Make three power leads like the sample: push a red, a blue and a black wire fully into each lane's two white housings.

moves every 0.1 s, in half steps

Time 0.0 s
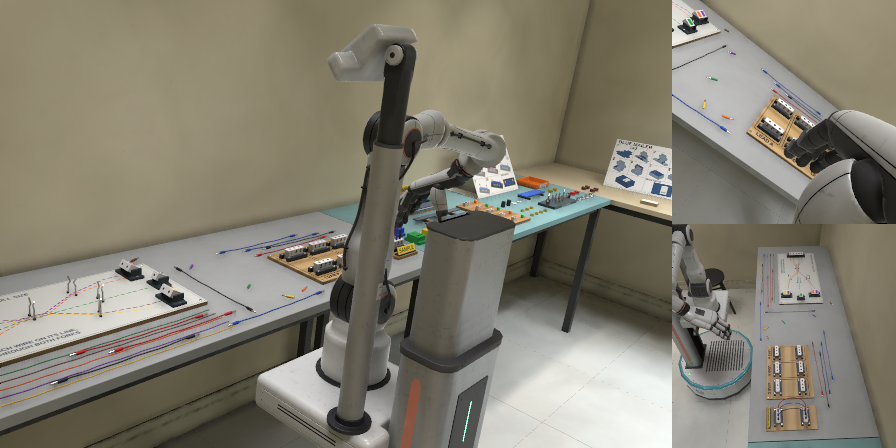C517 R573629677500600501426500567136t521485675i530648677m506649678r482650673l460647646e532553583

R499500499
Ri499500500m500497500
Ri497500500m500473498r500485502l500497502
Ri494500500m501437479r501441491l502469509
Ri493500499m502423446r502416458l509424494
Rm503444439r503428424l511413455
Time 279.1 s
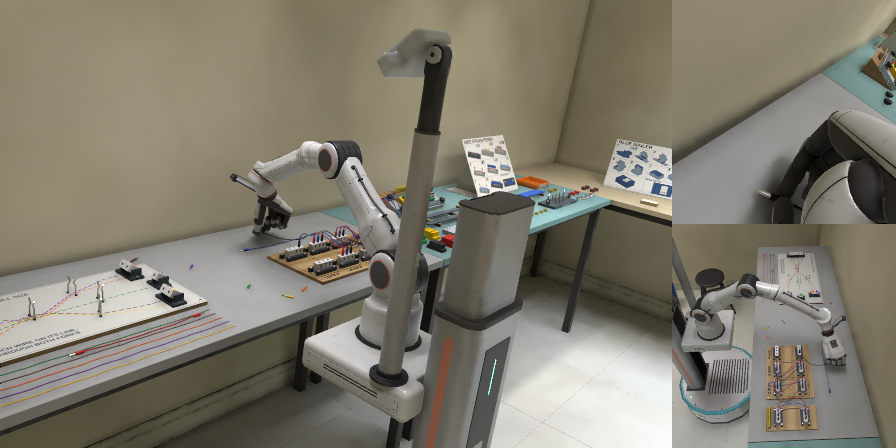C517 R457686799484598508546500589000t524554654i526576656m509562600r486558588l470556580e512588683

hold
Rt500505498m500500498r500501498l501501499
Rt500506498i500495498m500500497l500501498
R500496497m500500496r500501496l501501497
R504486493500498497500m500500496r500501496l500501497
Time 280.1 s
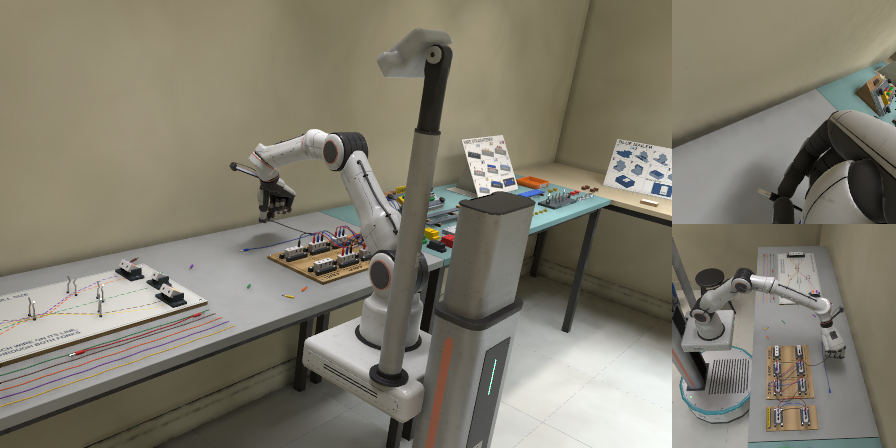C517 R462672793498600502534498594000t524555654i526576657m509563590r486560580l469559573e515581678

R521440465489478472500t502509496i502492495
R521446459490476470500t502510495i502490494
R524458450493476470500t502511495i502489494
R527472442494478469500t501512494i502488493
R530478436497478469500t502512494
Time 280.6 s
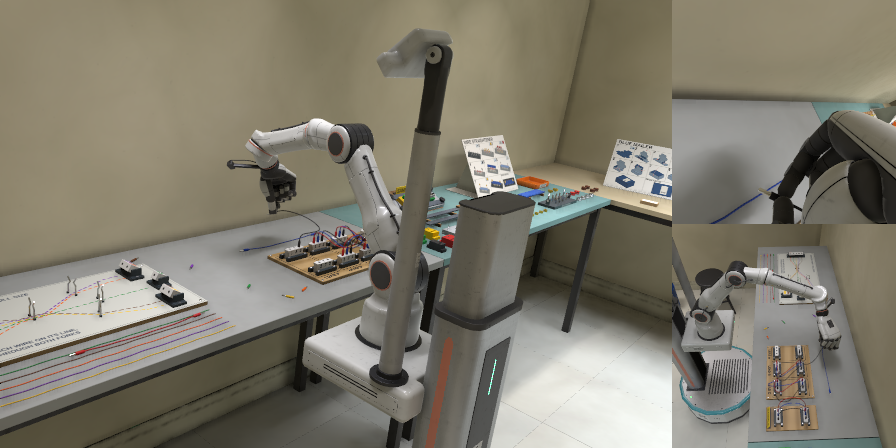C517 R470661780525597498513498599000t525555654i526576657m509564589r486561579l469559573e517574670

R530480433497476469500
R531480432497476469500
R528482432497478469500
R530484433499478470500
R531484432501478470500
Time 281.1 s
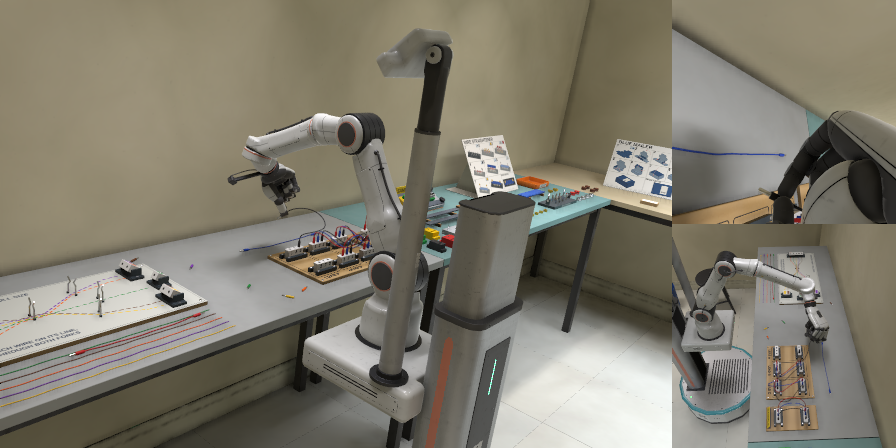C517 R479655762550586506490498599000t525555654i526576657m509564589r486561579l469559573e522565657

R532482431503478469500
R532482431504478470500
R532484431504478470500
R532486431504478470500
R532486433506478472500
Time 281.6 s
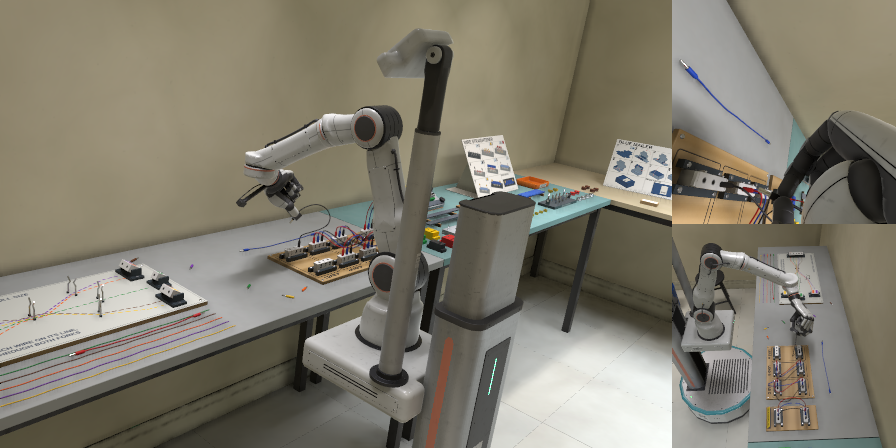C517 R488650745568569524468499595000t525555654i526576657m509564589r486561579l469559573e530558643

R535488433508478472500
R542494443510480473500
R549506456510480473500
R559518472511480472500
R568528483513480473500
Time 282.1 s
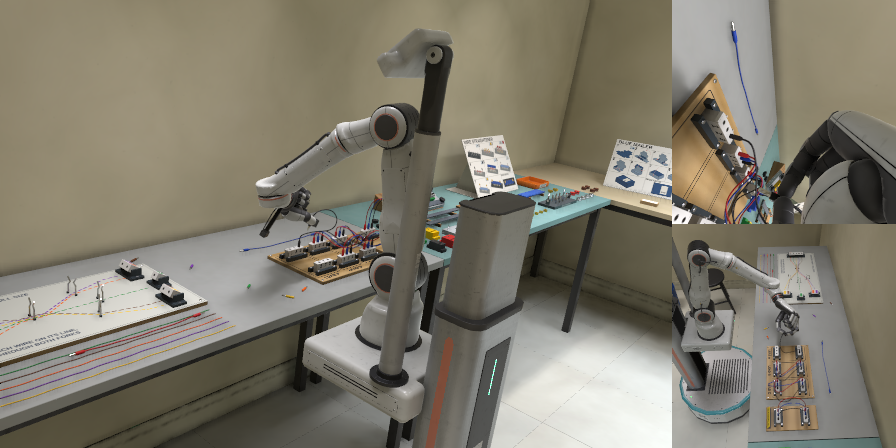C517 R501650734576546546449499586000t525555654i526576657m509564589r486561579l469559573e540554633

R572536490511482480500
R568538494508486486500
R554542497504492490500
R538548501t501511494i502490494
R521552504500500497500t501512494i502488493
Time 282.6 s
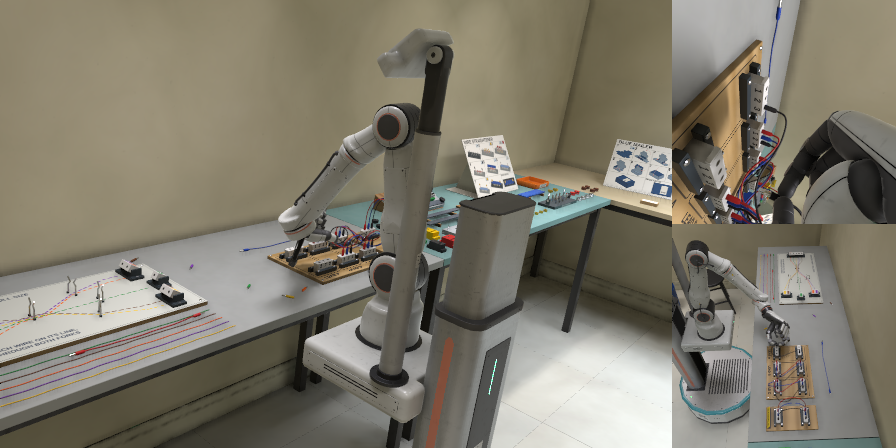C517 R515661734575536555441500581000t525555654i526576657m509564589r486561579l469559573e542554633

R510550504t501511495i502490494
R504538504t501509495i502491495l500500499
R503524503t501508496i502492496
R503510500t501507496i501493496m500500499
Rt501505497i501495497
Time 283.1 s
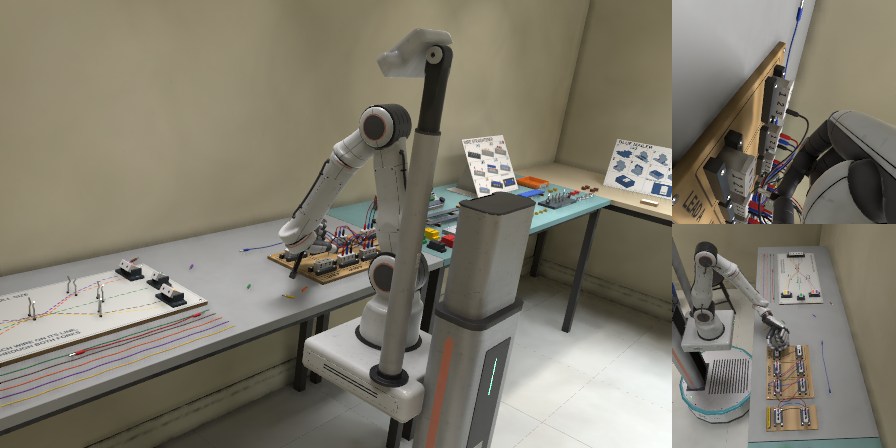C517 R516669735576535555441500581000t524555654i526576657m509564589r486561579l468559572e534556639

hold
hold
hold
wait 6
R501506501
R501512504
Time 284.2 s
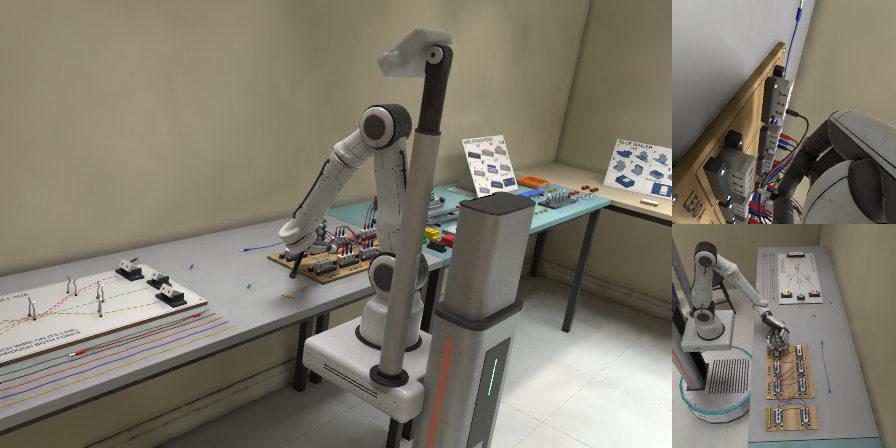C517 R516669735576536555441500581000t525555654i527576657m509564588r486561579l468559572e534556639

R500512503
R500510500
R501506499
R503506500
hold
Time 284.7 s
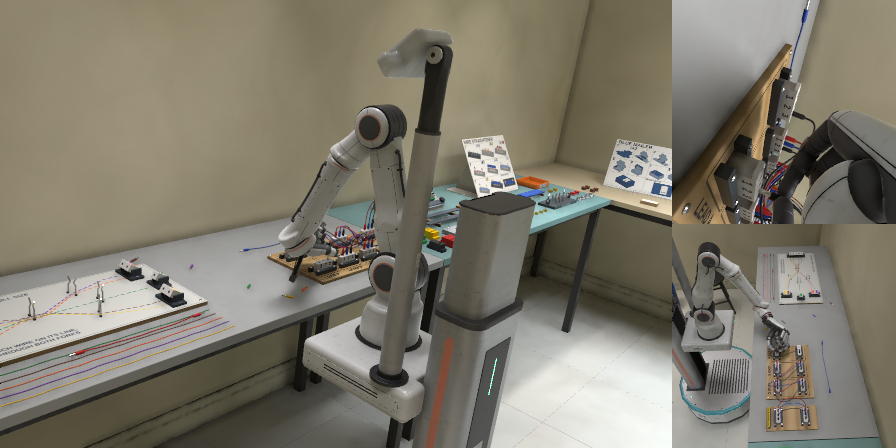C517 R516672735576535555441500581000t525555654i527576657m509564588r486561579l468559572e532557641

hold
hold
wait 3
R501500501
hold
hold
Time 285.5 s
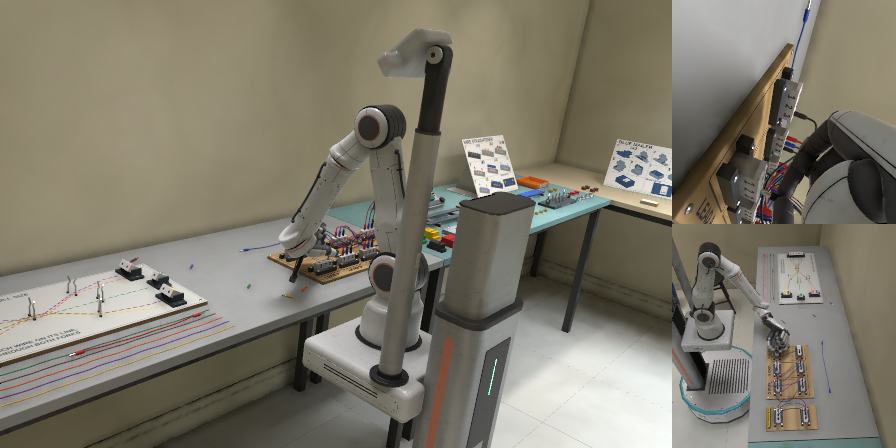C517 R516672735576536555441500581000t525554654i527576657m509564588r486561579l468559572e532557641

R501500499
Rt501507497i501494497m500500501l501500501
R500502497t501511495i501491495r500500501
R497506494i501490495
R497508494
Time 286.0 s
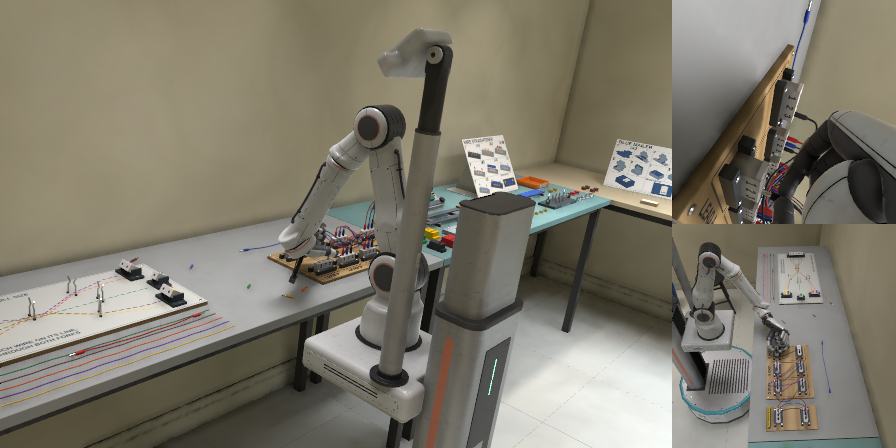C517 R516673735576536555441500581000t524555654i526576657m509564589r486561580l469559573e531557641

R497510494t503513493i503487492r499500499
R500510494t503516492i503485491
R503508497t504518490i504483489
R503508497t503520489i502480487
Rt505522487i502478485
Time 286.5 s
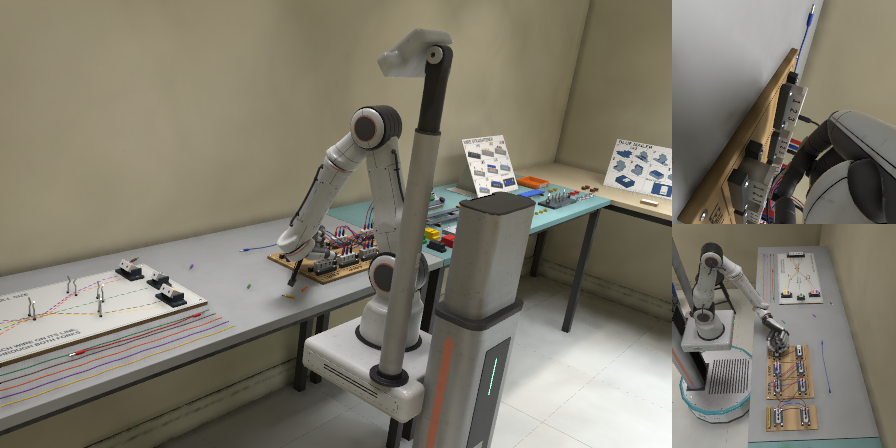C517 R516675734576535555441500581000t522556654i526576657m509564589r485561580l469559573e529558642

R503506497t506523487i505477485
R503510497
R503512497t507523487
R504514499
R504514499
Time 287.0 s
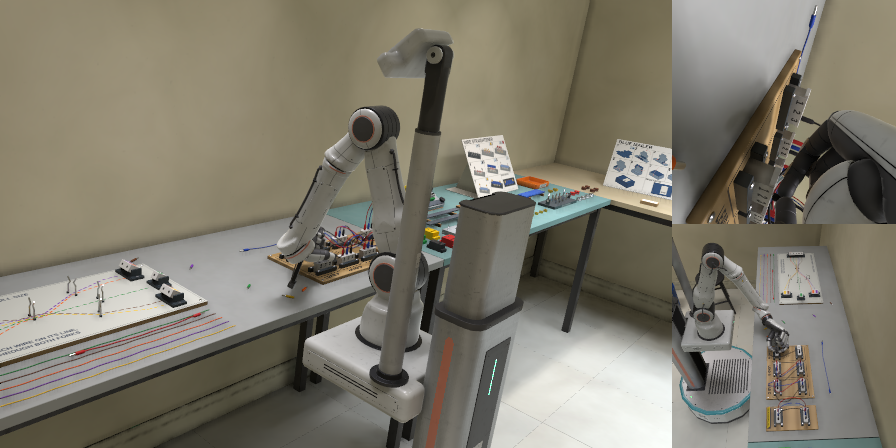C517 R516676734575535555441500581000t522556654i526577657m509564589r485561580l469559573e528558643

R504514499
Rt506522487i505477484
hold
hold
R504508499
R503502500
